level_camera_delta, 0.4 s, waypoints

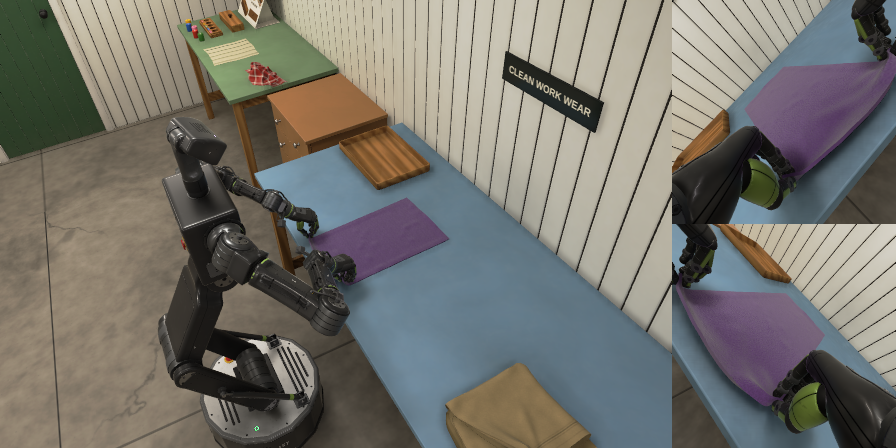R -103 1377 1245, 6 100 7, 69 -9 72, 0, tips 16 33 123, 21 48 125, 3 44 124, -13 47 121, -28 49 109. L -225 1379 1477, 8 100 3, -98 9 -17, 0, tips 16 -33 123, 21 -45 124, 6 -46 125, -13 -47 121, -28 -49 109. Base. Camera 1419, -6 67 74, 100 9 0

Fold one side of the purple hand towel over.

R515465507501500499500t503529488i497483491m502495497r500500500l500501500 L516464510500500499500t503472489i499514493m499508496r500500500l500500500 B500500500
